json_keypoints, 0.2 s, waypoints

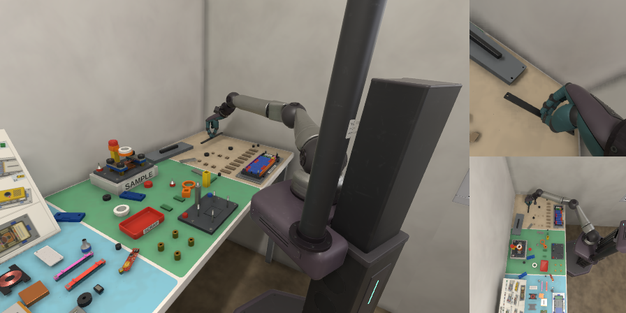R 803 -47 58, 1 1 -100, 90 43 2, 0, tips 15 40 123, 23 49 124, 6 56 125, -10 42 59, -22 41 53. Base. Camera -301 518 487, 77 -50 -41, -52 -85 6
{"arm": {"points": [801.9, -48.0, 177.8, 794.4, -51.4, 57.7, 812.5, -42.9, 58.0], "thumb": [15.2, 40.3, 123.4], "index": [22.8, 49.4, 123.9], "middle": [5.8, 55.5, 125.2], "ring": [-10.1, 41.7, 58.6], "little": [-21.6, 41.1, 53.1]}, "base": [0.0, 0.0, 0.000]}

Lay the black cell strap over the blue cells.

{"arm": {"points": [745.5, -55.6, 196.0, 735.6, -60.7, 76.1, 754.5, -51.6, 76.0], "thumb": [16.2, 52.7, 118.5], "index": [22.1, 46.4, 122.5], "middle": [5.7, 48.2, 121.5], "ring": [-10.0, 42.7, 56.6], "little": [-21.4, 41.3, 52.5]}, "base": [0.2, -0.4, 0.000]}
